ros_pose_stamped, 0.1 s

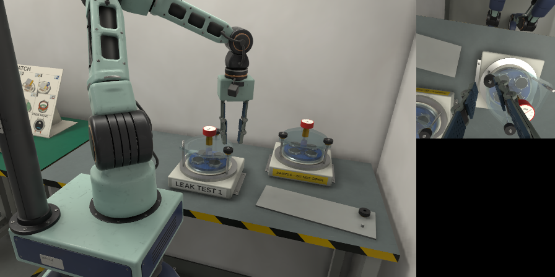R 405 -147 1040, 1 0 -100, -39 92 0, 36. Base. Camera -475 -323 1437, 87 25 -41, 29 -96 3
pose: {position: {x: 0.4048, y: -0.1471, z: 1.0398}, orientation: {x: -0.200, y: 0.980, z: -0.001, w: 0.003}}
gripper: {position: 0.0360}
base: {forward: 0.0000, left: 0.0000, turn_left: 0.000}

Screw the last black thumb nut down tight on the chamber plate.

pose: {position: {x: 0.4032, y: -0.1829, z: 1.0438}, orientation: {x: -0.272, y: 0.962, z: 0.002, w: -0.001}}
gripper: {position: 0.0355}
base: {forward: -0.0001, left: -0.0001, turn_left: 0.000}
